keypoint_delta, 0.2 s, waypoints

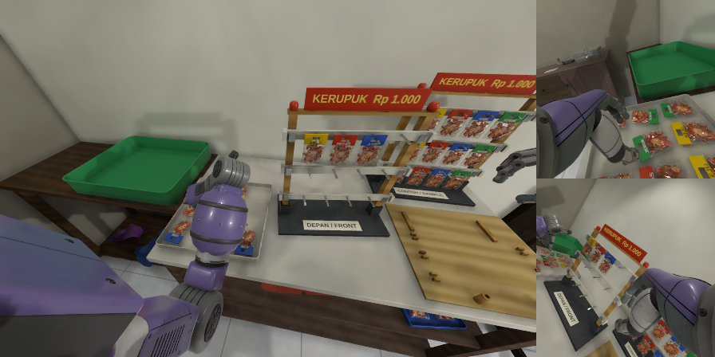R 462 228 245, -20 91 37, -44 -42 79, 30, tips 15 24 124, 21 69 125, 3 69 125, -12 70 121. L -199 437 398, -4 95 32, 100 2 7, 55, tips 15 -12 124, 24 -82 125, 7 -82 125, -10 -40 66. Base. Head 29 40. Camera 1271, 0 64 76, 100 0 0

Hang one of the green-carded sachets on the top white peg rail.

R500500500t500499500i500501500m500500500r499500501 L492525539503512442512513446t500500500i500500500m500500500r500500500 B500500500 E500500
